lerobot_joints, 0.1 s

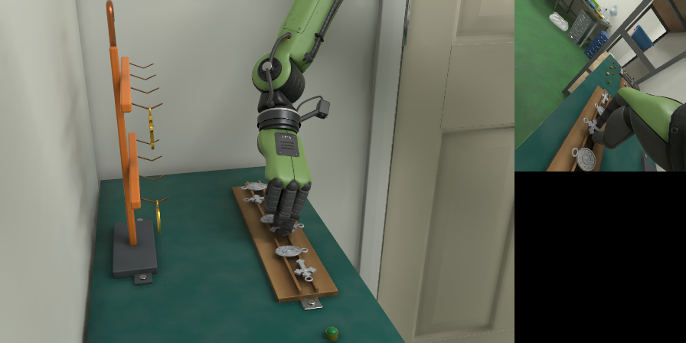R joints -54 90 79 28 50, 342 -535 32, 15 -13 -98, 74 67 2, 1, tips 15 34 124, 16 57 125, 6 44 67, -10 40 58. Torso joints 708. Camera 1002 -211 438, -80 -44 -40, -48 88 0
{"j1.pos": -54.0, "j2.pos": 89.7, "j3.pos": 79.4, "j4.pos": 28.2, "j5.pos": 49.5, "grip.pos": 1, "thumb_x.pos": 14.9, "thumb_y.pos": 34.2, "thumb_z.pos": 124.1, "index_x.pos": 16.0, "index_y.pos": 56.7, "index_z.pos": 125.3, "middle_x.pos": 6.1, "middle_y.pos": 44.3, "middle_z.pos": 67.0, "ring_x.pos": -9.8, "ring_y.pos": 40.3, "ring_z.pos": 58.5, "t1.pos": 707.7}

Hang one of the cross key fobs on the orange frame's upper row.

{"j1.pos": -54.0, "j2.pos": 91.2, "j3.pos": 75.6, "j4.pos": 36.5, "j5.pos": 51.9, "grip.pos": 0, "thumb_x.pos": 16.0, "thumb_y.pos": 42.5, "thumb_z.pos": 121.6, "index_x.pos": 17.2, "index_y.pos": 49.1, "index_z.pos": 122.6, "middle_x.pos": 6.0, "middle_y.pos": 44.2, "middle_z.pos": 65.2, "ring_x.pos": -9.8, "ring_y.pos": 41.3, "ring_z.pos": 57.6, "t1.pos": 707.7}
